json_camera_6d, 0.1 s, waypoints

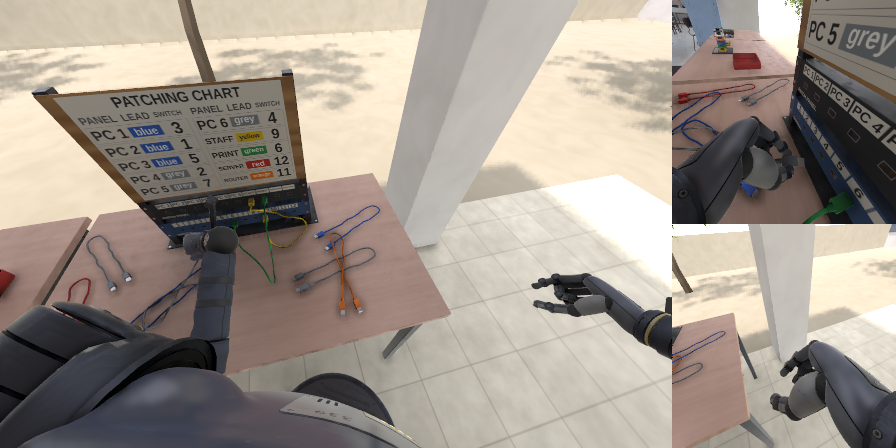R 443 153 485, -58 28 77, 45 -68 58, 17, tips 15 25 124, 15 69 126, 6 43 74, -10 40 66, -22 39 60. L -402 46 711, -13 1 99, 98 -16 13, 2, tips 12 -34 124, 19 -58 126, 7 -45 63, -11 -43 56, -22 -42 51. Base. Head 18 50. Camera 1461, 0 -65 -76
{"right": {"position": [0.443, 0.153, 0.485], "rotation": [-0.685, -0.676, -0.270, 0.446, -0.683, 0.579], "gripper": 0.017, "thumb": [0.015, 0.025, 0.124], "index": [0.015, 0.069, 0.126], "middle": [0.006, 0.043, 0.074], "ring": [-0.010, 0.040, 0.066], "little": [-0.022, 0.039, 0.060]}, "left": {"position": [-0.402, 0.046, 0.711], "rotation": [-0.160, -0.987, -0.010, 0.978, -0.160, 0.135], "gripper": 0.002, "thumb": [0.012, -0.034, 0.124], "index": [0.019, -0.058, 0.126], "middle": [0.007, -0.045, 0.063], "ring": [-0.011, -0.043, 0.056], "little": [-0.022, -0.042, 0.051]}, "base": [0.000, 0.000, 0.000], "head": [0.318, 0.869]}

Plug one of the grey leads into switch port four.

{"right": {"position": [0.443, 0.153, 0.485], "rotation": [-0.684, -0.676, -0.274, 0.445, -0.685, 0.577], "gripper": 0.017, "thumb": [0.015, 0.024, 0.124], "index": [0.015, 0.069, 0.126], "middle": [0.006, 0.043, 0.074], "ring": [-0.010, 0.040, 0.066], "little": [-0.021, 0.039, 0.060]}, "left": {"position": [-0.408, 0.030, 0.733], "rotation": [-0.164, -0.987, -0.009, 0.977, -0.163, 0.135], "gripper": 0.000, "thumb": [0.018, -0.055, 0.116], "index": [0.020, -0.035, 0.116], "middle": [0.007, -0.044, 0.064], "ring": [-0.011, -0.043, 0.056], "little": [-0.021, -0.041, 0.051]}, "base": [0.000, 0.000, -0.001], "head": [0.318, 0.869]}
